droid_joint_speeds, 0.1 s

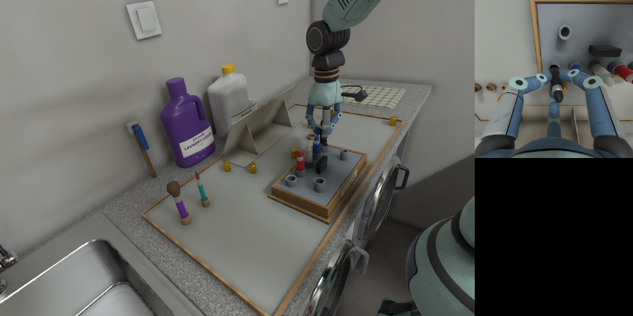R joints 21 10 119 3 46 -83, 363 -141 113, -1 0 -100, 50 87 0, 15, tips 0 -12 147, 16 9 147, -14 8 147. Torso joints 296. Base. Camera 96 469 475, 61 -58 -55, -75 -65 -15

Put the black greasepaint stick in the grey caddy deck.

[0.00, 0.00, 0.00, 0.00, 0.00, 0.00, 1.00, 0.000, 0.000, 0.000, 0.000, 0.000, 0.000, 0.000, 0.000, 0.000, 0.000, 0.000, 0.000, 0.00]
